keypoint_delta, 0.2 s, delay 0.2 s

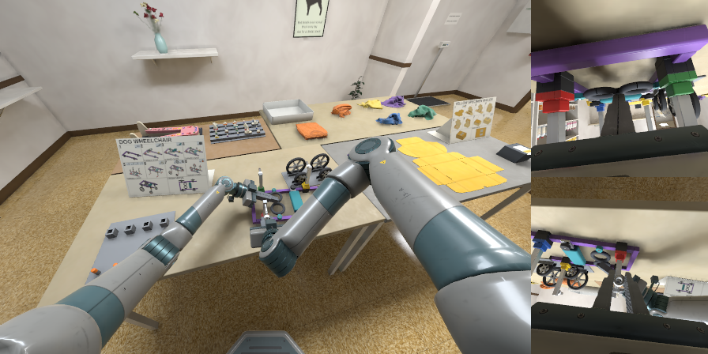R 6 582 382, -9 62 78, -99 0 -11, 21. L 47 667 554, 87 47 10, -12 0 99, 0. Base. Head 0 43. Camera 711, 0 68 73, 100 0 0

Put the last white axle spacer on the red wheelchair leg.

R503501506478501497519501502 L500503500498504506499504496 B500500500
